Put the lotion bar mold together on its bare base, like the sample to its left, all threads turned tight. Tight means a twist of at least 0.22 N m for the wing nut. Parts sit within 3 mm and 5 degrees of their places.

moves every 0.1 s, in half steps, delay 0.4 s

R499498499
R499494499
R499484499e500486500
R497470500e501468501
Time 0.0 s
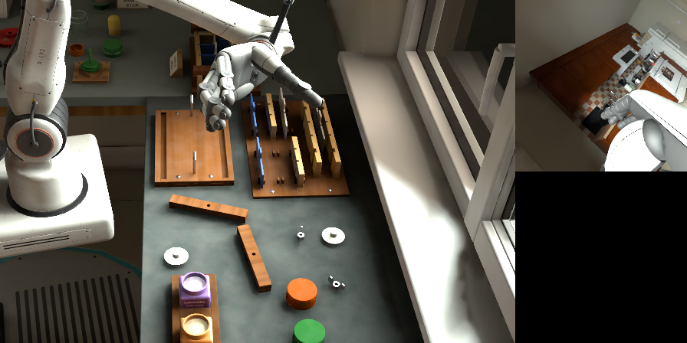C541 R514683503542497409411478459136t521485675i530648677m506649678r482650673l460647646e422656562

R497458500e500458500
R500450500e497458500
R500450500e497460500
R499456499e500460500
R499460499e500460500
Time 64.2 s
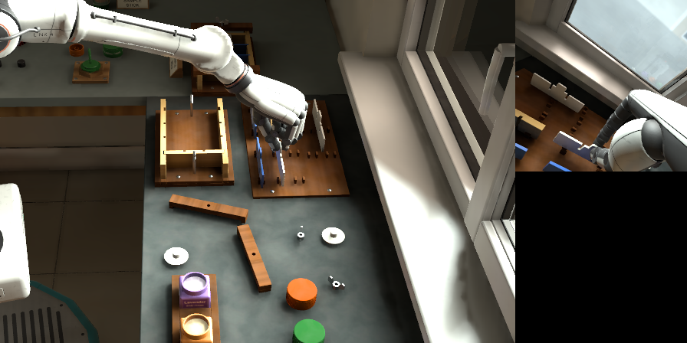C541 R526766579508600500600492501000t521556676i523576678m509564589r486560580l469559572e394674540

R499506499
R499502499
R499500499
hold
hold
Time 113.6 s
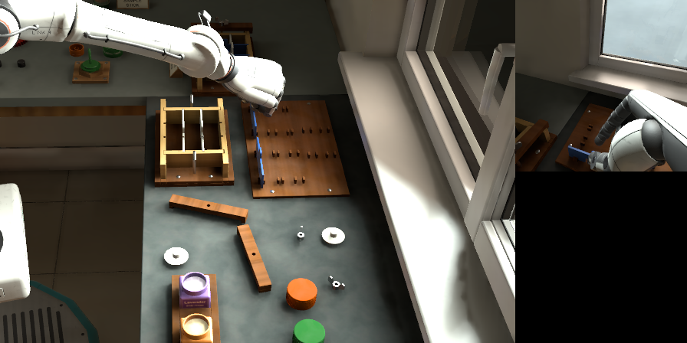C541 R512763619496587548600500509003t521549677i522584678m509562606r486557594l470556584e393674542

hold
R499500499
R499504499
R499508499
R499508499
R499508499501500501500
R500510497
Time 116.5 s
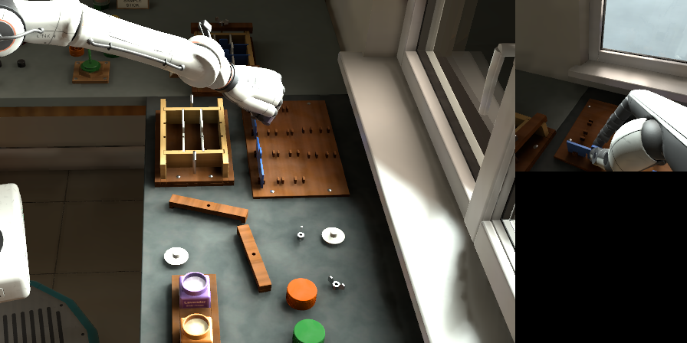C541 R512769619495587549600501509000t522556676i523576678m509561601r486557590l470556580e395675543

R480440492499524499500
R477456489497528500500t502515495m500500496r500501496l500501497
R476476491499528501500
R476484491499528501500m500501497r499502498l500501498
R474482489497528500500
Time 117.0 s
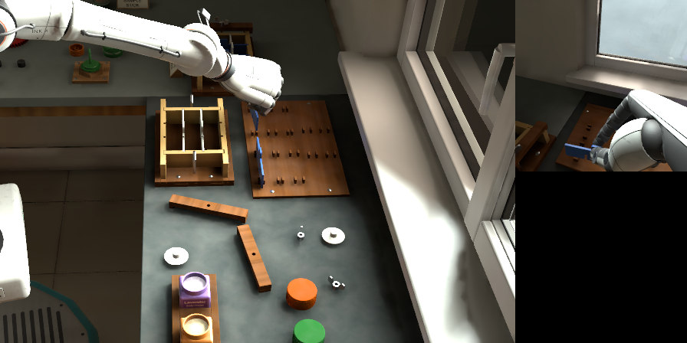C541 R510759618499587549600500501000t521556676i524576678m509562594r486557584l470558576e387672541

R473484491499532499500m500502498r499502499l500501499
R469490490497538500500
R467492488497540500500r500502498
R464492485497546500500
R457494484496556502500
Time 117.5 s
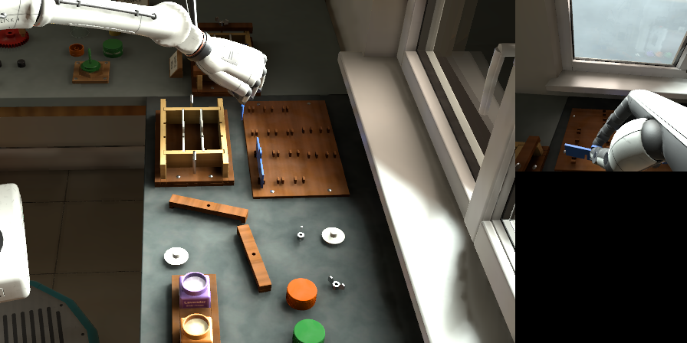C541 R505753616512588546596500474000t521556676i524576678m509563590r486559581l469559573e378669539

R451496484496564502500
R450500483497568500500
R450502483496568502500
R449502482496568504500
R447504483499566504500
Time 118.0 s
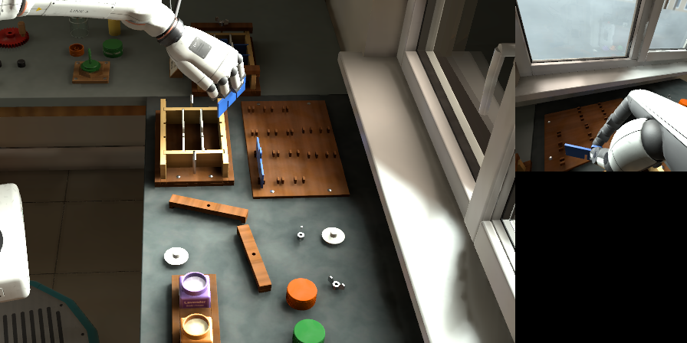C541 R496750611532588535575499434000t521557676i524576678m509564589r486561579l469560572e374669541

R450506483497558503500
R456506483497546503500
R463508484499536504500
R476510488499524504500t503515495
hold
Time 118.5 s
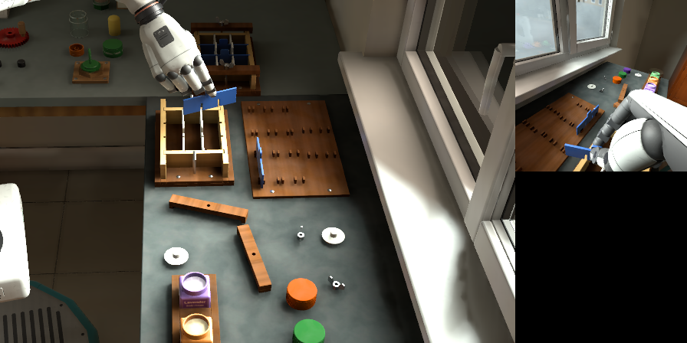C541 R483750605546588509522498402000t521557676i524576678m509564589r486561579l469560572e380673553

R496502496
hold
hold
hold
hold
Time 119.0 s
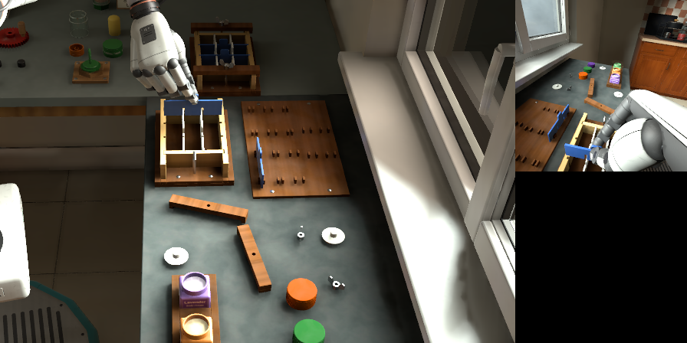C541 R476752602545589497499497400000t522556676i524576678m509564589r486561579l469560572e383675557

hold
R500500497
hold
hold
R500498497
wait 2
